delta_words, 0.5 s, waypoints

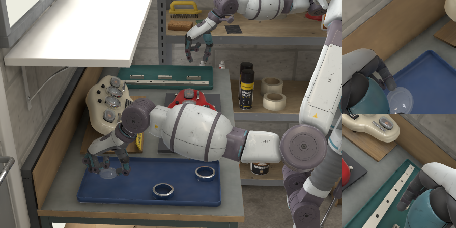R 107 805 1980, 0 100 0, -99 0 -12, 23, tips 21 28 153, 23 88 155, 8 54 93. L -198 890 1255, 3 100 -1, 99 -3 -15, 28, tips 25 -25 134, 25 -92 135, 9 -56 80. Base. Camera 925, 0 48 88, 100 1 0

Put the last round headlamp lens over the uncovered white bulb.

R right 0 open 1t500500500i500500500m500501500 L right 9 up 12 away 5 tipaway 0 close 15t500495499i500505499m500500500 B500500500
